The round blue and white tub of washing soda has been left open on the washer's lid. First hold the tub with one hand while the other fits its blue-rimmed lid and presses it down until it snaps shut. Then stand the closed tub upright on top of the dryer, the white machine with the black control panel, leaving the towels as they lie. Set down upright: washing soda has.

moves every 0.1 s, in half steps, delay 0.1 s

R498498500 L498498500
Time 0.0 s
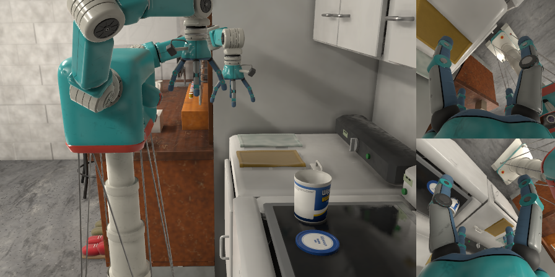C518 R492548521500600500500500600126t500427623i572500623m500572623r428500623e441499469 L521576601500600500499500400126t500573623i573500623m500427623r427500623e502526672

R498504500e492494508 L498502500
R498516500e479488521 L498516500e502528500
R498532500e469492533 L498532500e504548500
R498544500e469500537 L498546502e504558500
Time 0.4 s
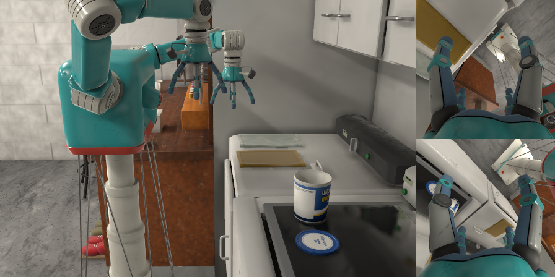C518 R492551521500600500500500600126t500427623i572500623m500572623r428500623e439497471 L520579601500600500499500400126t500573623i573500623m500427623r427500623e502529672

R498552500e471504539 L498552500e504560502
R498544498e477510535 L500544500e504554500
R498538498e479514533 L500538500e502548500
R498532500e483518529 L498532500e502544500
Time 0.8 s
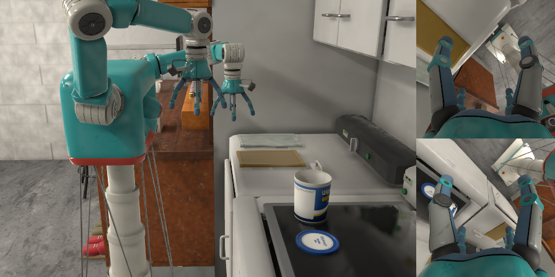C518 R492561521500600500500500600126t500427623i572500623m500572623r428500623e433498479 L521589601500600500499500400126t500573623i573500623m500427623r427500623e503541672

R498522500e489526518 L498522500e502538498
Le500520500
hold
hold
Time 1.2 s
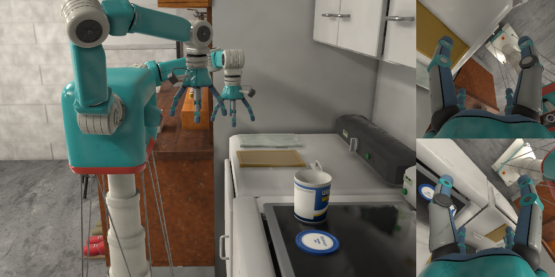C518 R492565521500600500500500600126t500427623i572500623m500572623r428500623e431503483 L521593601500600499499499400126t500573623i573500623m500427623r427500623e503548672

hold
L498500500
Le498490500
R498498500 L496498498e492462498
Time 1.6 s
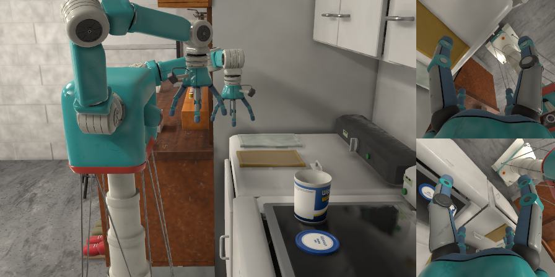C518 R492565521500600500500500600126t500427623i572500623m500572623r428500623e431502483 L521593601500600499499499400126t500573623i573500623m500427623r427500623e503548672

Le484436499
Le478424495
L498498500e474426489
Le471430483
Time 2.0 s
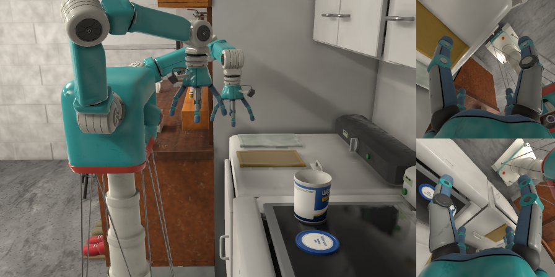C518 R492565521500600500500500600126t500427623i572500623m500572623r428500623e431502483 L520593601500600500499500400126t500573623i573500623m500427623r427500623e500537671

L498498500e471434479
Le469438473
L496498498e467440469
L496498498500502502500e465444463
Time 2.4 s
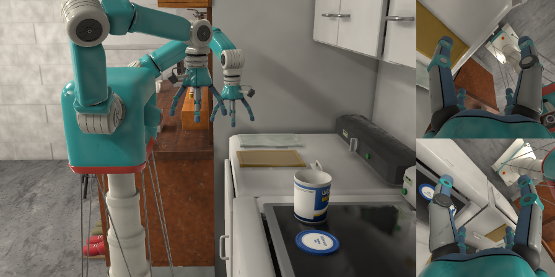C518 R492565521500600500500500600126t500427623i572500623m500572623r428500623e431502483 L521594601501600500499500400126t500573623i573500623m500427623r427500623e494522667

Le465448461
Le464456459
Le462460455
L496498498e462464453
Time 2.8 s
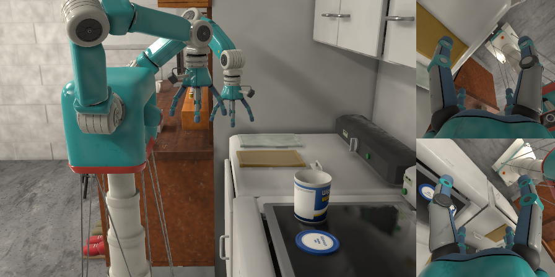C518 R492565521500600500500500600126t500427623i572500623m500572623r428500623e431502483 L521593601500600500499500400126t500573623i573500623m500427623r427500623e486511659

L496498498e464468453
Le464474451
Le464478449
R496504492500502500500 L498496498498500498500e469482461
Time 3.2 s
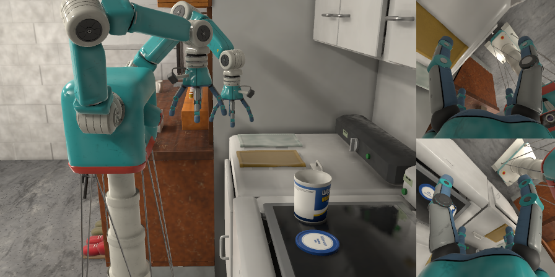C518 R492565521500600500500500600126t500427623i572500623m500572623r428500623e431502483 L521593601500600500499500400126t500573623i573500623m500427623r427500623e478504649

R491514474500506500500e499524464 L498490496492500492500
R486528454500508498500e490538444 L496486496487500486500
R481542433500512498500e478546437 L496478494483498479500e479476535
R477550423502514498500 L496476492481498475500e480474541
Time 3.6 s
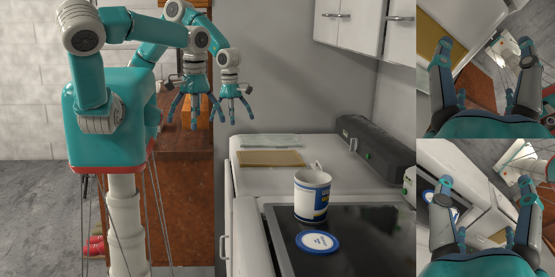C518 R490570514501600500504500600126t500427623i572500623m500572623r428500623e430507476 L521591600508599493498493400126t500573623i573500623m500427623r427500623e473500645

R475552419502514498500 L496474490479500473500e475476539
R477550423500514498500e469580427 L496476490479500475500e473476529
R481546433498512500500e467544463 L496478492481500479500e471478517
R484540443498510500500e458504498 L498480496483500481500e470480505
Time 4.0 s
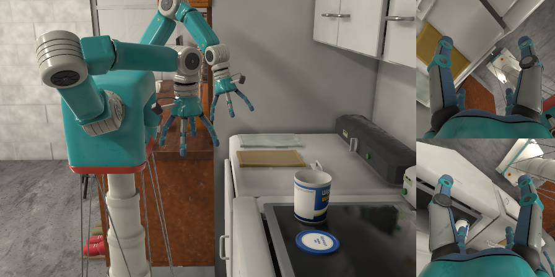C518 R486582497502600501515498599126t500427623i572500623m500572623r428500623e423522460 L520586598526594478496479402126t500573623i573500623m500427623r427500623e467495653

R484538443500512498500 L498482496485500481500e468482499
R491548430500518498500 L496480492481500477500
R507556428500524498500 L496476488479500473500
R544546458500528498500 L496476488479500471500
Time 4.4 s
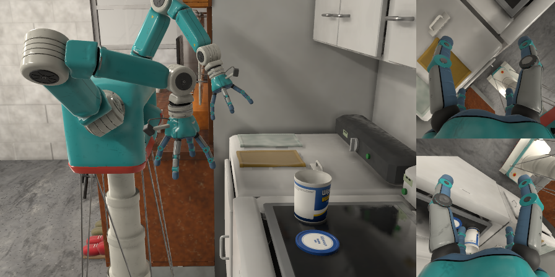C518 R484592483503600501526498597126t500427623i572500623m500572623r428500623e415521461 L520582596541585466492467406126t500573623i573500623m500427623r427500623e460491653

R574528497500526498500 L498476490479498473500
R575512517502522498500 L500480492481498479500
R561502522502518496500e582666441 L500484494485500483500
R555496526500514496500e587638471 L498486494485500485500
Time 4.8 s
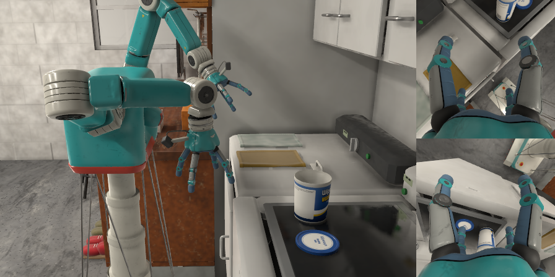C518 R498598482505600501543497590126t500427623i572500623m500572623r428500623e428539451 L520577594555570456485456412126t500573623i573500623m500427623r427500623e450487647

R563492538500512496500e600602498 L496482494483500483500e483498477
R580494545500516498500e611570518 L498480492481500477500e487500482
R590494551500520498500e611534534 L500478492479500473500e493504482
R596492554500520498500e606510542 L500474490477500471500e499506480
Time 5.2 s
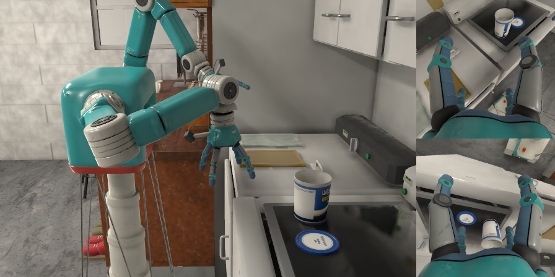C518 R513597490506600501553496585126t500427623i572500623m500572623r428500623e449562449 L520573592565555448478448418126t500573623i573500623m500427623r427500623e446487642

R594492552500520496500e596496546 L498474490477500471500e509508486
R594492550500520496500e590500553 L496474488477500471500e522510493
R598490550502520494500e595536568 L498474488477500471500e534512497
R600492550502520494500e597566584 L500474488477500471500e538516495
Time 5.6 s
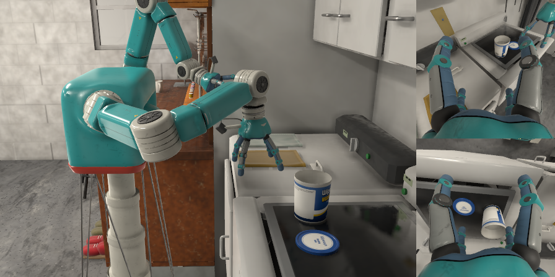C518 R534596501508600499565495576126t500427623i572500623m500572623r428500623e471563459 L520568590574530440465441427126t500573623i573500623m500427623r427500623e448488639

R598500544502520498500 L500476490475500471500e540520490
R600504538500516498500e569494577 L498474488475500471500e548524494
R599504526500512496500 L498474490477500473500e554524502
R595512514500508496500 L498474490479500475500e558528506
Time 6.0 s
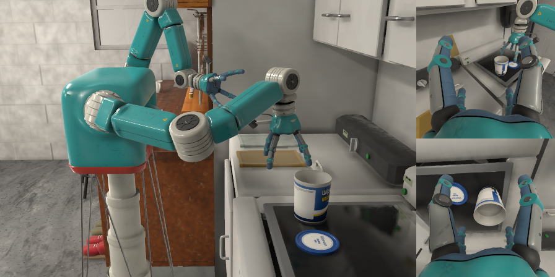C518 R555596510509600499574494567126t500427623i572500623m500572623r428500623e489570477 L520562588578503437453438438126t500573623i573500623m500427623r427500623e456492638

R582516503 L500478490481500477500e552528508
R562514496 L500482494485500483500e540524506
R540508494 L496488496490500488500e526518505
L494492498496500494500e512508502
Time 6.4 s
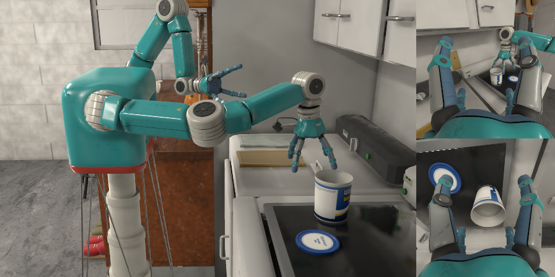C518 R570600511509600499576494565126t500427623i572500623m500572623r428500623e498566492 L520559587577486438444438444126t500573623i573500623m500427623r427500623e466497639

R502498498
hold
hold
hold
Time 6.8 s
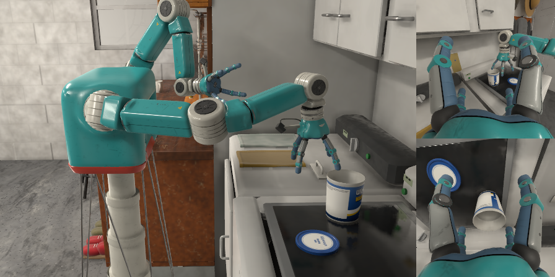C518 R572600511510600499576493565126t500427623i572500623m500572623r428500623e499565494 L520558586577483439443439446126t500573623i573500623m500427623r427500623e468498640

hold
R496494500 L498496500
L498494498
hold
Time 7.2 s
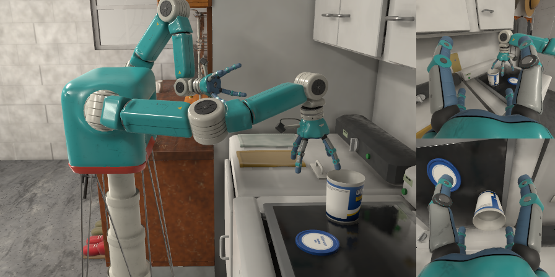C518 R572600511510600499576493565126t500427623i572500623m500572623r428500623e499565494 L520558586577483438443439446126t500573623i573500623m500427623r427500623e468498640

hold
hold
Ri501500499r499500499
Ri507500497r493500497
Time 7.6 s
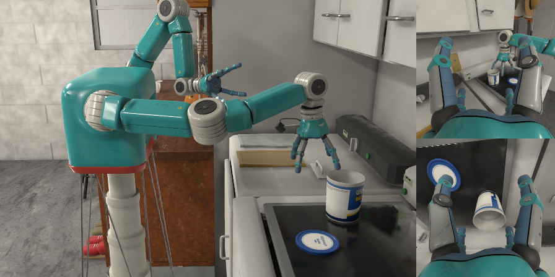C518 R572600511510600499576493565126t500427623i572500623m500572623r428500623e499565494 L520558586577483439443439446126t500573623i573500623m500427623r427500623e467498640

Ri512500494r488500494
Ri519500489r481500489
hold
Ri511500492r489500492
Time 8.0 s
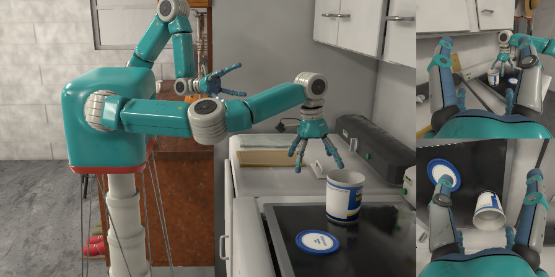C518 R572600511510600499576493565126t500427623i587500616m500572623r413500616e499565494 L520558586577483439443439446126t500573623i573500623m500427623r427500623e467498640

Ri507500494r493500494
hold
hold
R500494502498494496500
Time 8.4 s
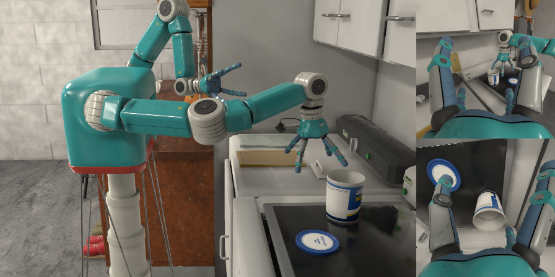C518 R572600511510600499576493565126t500427623i595500609m500572623r405500609e499565494 L520558586577483439443439446126t500573623i573500623m500427623r427500623e467498640

R502492502496488492500
R504492502492480490500
R506492502490474488500
R508490504489470484500
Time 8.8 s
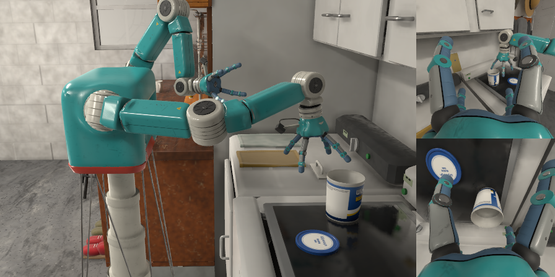C518 R573599511516599496568492573126t500427623i596500608m500572623r404500608e498565493 L520558586577483438443439446126t500573623i573500623m500427623r427500623e467498640

R508488504489470484500
R508488504489470484500
R510490504489468484500
R510490502489468484500
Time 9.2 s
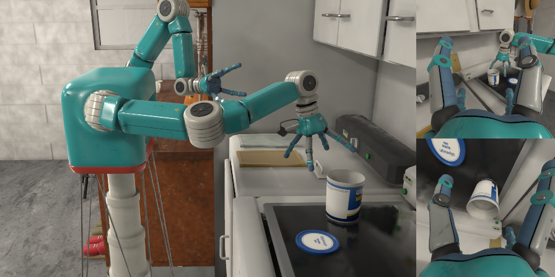C518 R576597512528596494549492587126t500427623i596500608m500572623r404500608e497566489 L520558586577483438443439446126t500573623i573500623m500427623r427500623e467498640

R508490502489470484500
R508488504489470484500
R508488504489470484500
R508490504489470486500
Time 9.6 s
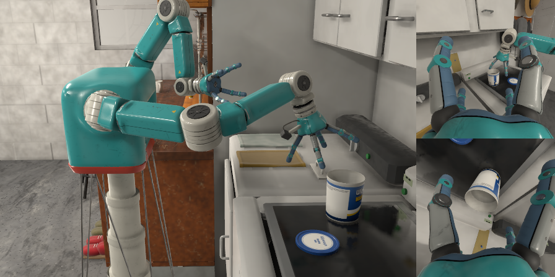C518 R579595512540591494526495596126t500427623i596500608m500572623r404500608e495567486 L520558586577483438443439446126t500573623i573500623m500427623r427500623e467498640

R508492502489474486500
R506492502492480490500
R502492500496486492500
R500494500
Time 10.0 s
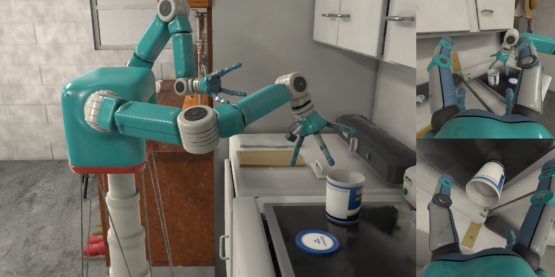C518 R581594513549587496509500600126t500427623i596500608m500572623r404500608e493567483 L520558586577483438443439446126t500573623i573500623m500427623r427500623e467498640

hold
R498498500500500500500
L498498502
R500500500
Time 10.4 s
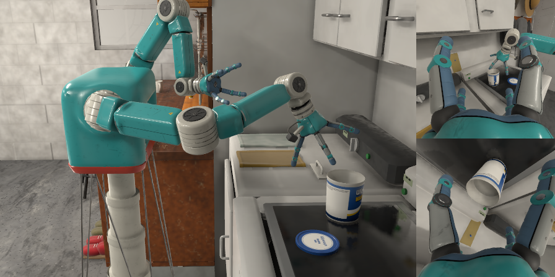C518 R581594513550586497507500600126t500427623i596500608m500572623r404500608e492567482 L520558586577483438443439446126t500573623i573500623m500427623r427500623e467498640

R510516500
R522536497
R536558495
R544570494
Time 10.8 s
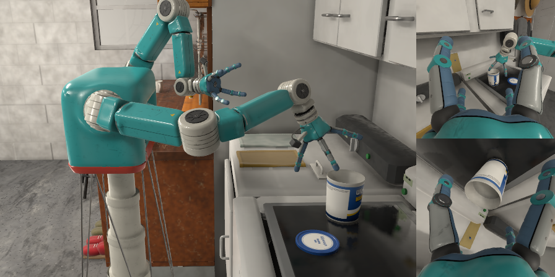C518 R585600512550587497507500600126t500427623i596500608m500572623r404500608e493569484 L520558586577483439443439446126t500573623i573500623m500427623r427500623e468498640

R544570494
R536560497
R524544497
R516528499
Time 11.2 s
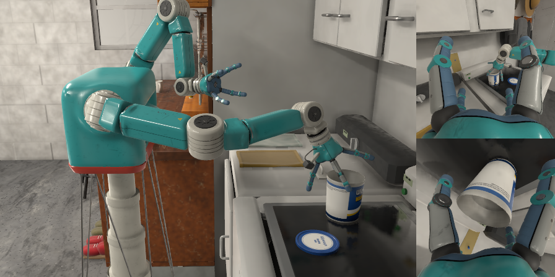C518 R593614511550587497507500600126t500427623i596500608m500572623r404500608e497575492 L520558586577483439443439446126t500573623i573500623m500427623r427500623e468498640

R508512500
hold
hold
hold
Rt500509500m500492500 L496500500496500494500t500498501i496500501m500504501r504500501e524516505
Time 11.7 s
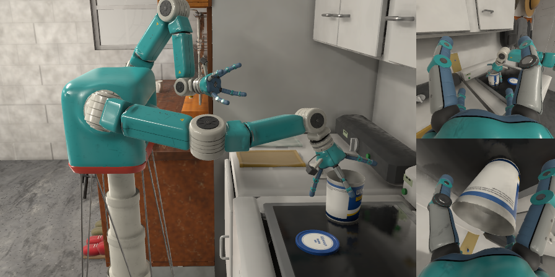C518 R595617511550587497507500600126t500427623i596500608m500572623r404500608e498576495 L520558586577483439443439446126t500573623i573500623m500427623r427500623e468498640

Rt500512500m500488500 L494504502489500486500t500491503i486500504m500514504r514500504e550536506
Rt500511500m500489500 L496510504483500479500t500497501i496500502m500504502r504500502e568556501
Rt500508499m500490499 L494512504479500475500t500491502i486500503m500514503r514500503e570570495
Rt500507500m500490500 L492512504479500473500t500502499i502500499m500498499r498500499e568574495
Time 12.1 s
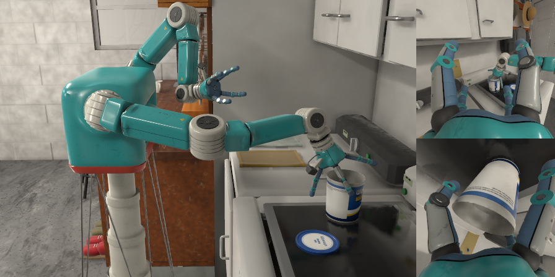C518 R595617511550587497507500600107t500439623i596500608m500561624r404500608e498576495 L519559587574469441436441451120t500567625i565500626m500435626r435500626e476504641

Rt500506500m500489500 L490512504481500475500t500495501i491500501m500509501r509500501e573582521
Rt500506500m500502500 L490510504479502475500t500505498i509500497m500491497r491500497e595614574
Rt500500501m500494501 L492510508477500471500t500504498i508500497m500492497r492500497e598642600
Rt500511501i497500503m500475499r503500503 L494510510475498469500e571644579
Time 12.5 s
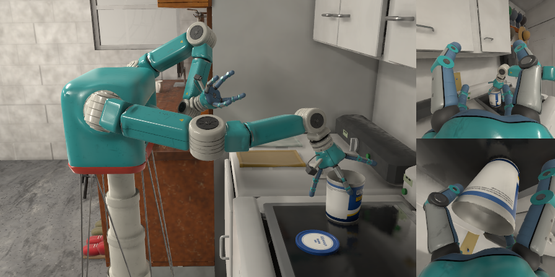C518 R595617511550587496507500600099t500445623i596500608m500557623r404500608e498576495 L517562588566447447425447460116t500566625i563500626m500437626r437500626e493524647

Rt500523499i495500504m500457492r505500504 L492512508477500469500e544628554
Rt500530497i495500504m500454489r505500504 L490512506477500467500e527612535
Rt500531496i495500504m500454487r505500504 L490512506477500467500e515600515
Rt500534494i495500504r505500504e500502500 L490514504477500469500e508592510
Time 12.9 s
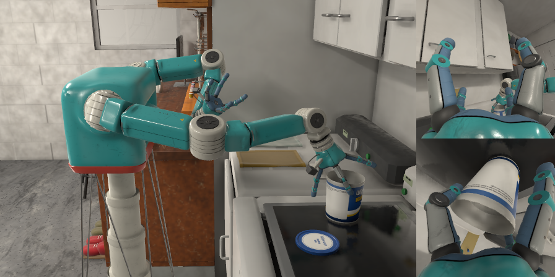C518 R595617511550587496507500600094t500444624i592500612m500552624r408500612e498576495 L516565590552425459415459467126t500570623i570500623m500430623r430500623e504551660

Ri495500504r505500504 L490514504477500469500e502584506
R496490500i494500504r506500504 L490514504477502469500e498580500
R492476502t500532495i494500504m500453486r506500504 L490512504477502469500e494574496
R486458505i494500504r506500504 L492512506477500469500e492570494
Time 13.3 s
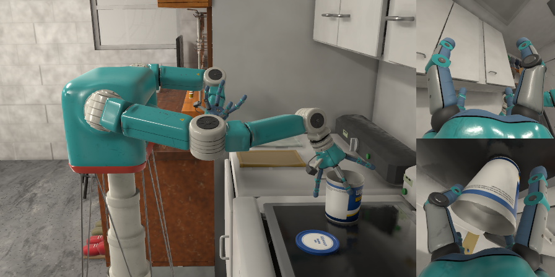C518 R595617511550587497507500600094t500445623i586500617m500553623r414500617e498576494 L514568591533409474407474474126t500570623i570500623m500430623r430500623e505569662

R478436507500498498500i494500503r506500503 L490512506477500469500e490566488
R467426517500494500500 L490512506477500471500e486568491
R457420532500490500500 L492508504477500473500e483564487
R448426546500486500500i497500501r503500501 L492508504481500477500e483554487
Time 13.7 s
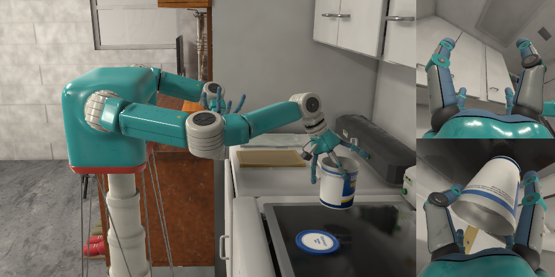C518 R590605514550587498504500600094t500445623i579500620m500553623r421500620e497572490 L512571592512401491403491477126t500570623i570500623m500430623r430500623e503584660

R442432552500484500500i496500502r504500502 L492506504485500483500e486542489
R442436554500482500500 L494502502492500488500e490526492
R442436556500482500500
R442436556500484500500
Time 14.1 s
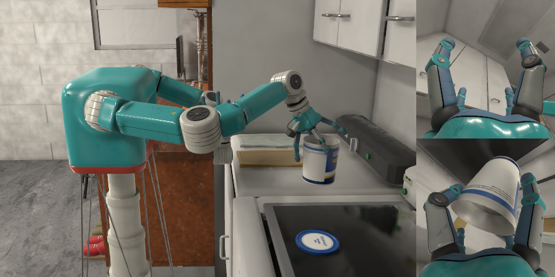C518 R579592525550587504492500600094t500445623i576500622m500553623r424500622e494568485 L511573593500400500403500478126t500570623i570500623m500430623r430500623e500593658

R442436554500484500500
R440438554500482500500
R442436554500482500500
R444436554500482502500
